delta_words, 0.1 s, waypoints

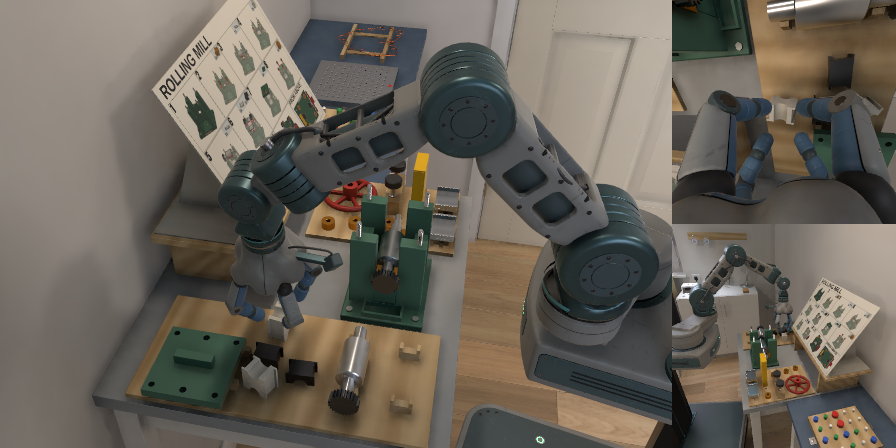R -86 770 747, 6 98 19, -87 14 -47, 48, tips 0 -34 157, 34 0 156, 0 33 156, -34 0 156. Base. Camera 849, 0 63 77, 100 0 0

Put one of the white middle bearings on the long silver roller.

R down 9 away 2 tipaway 0 open 7t500497501i503500501m500504501r497500501 B500500499
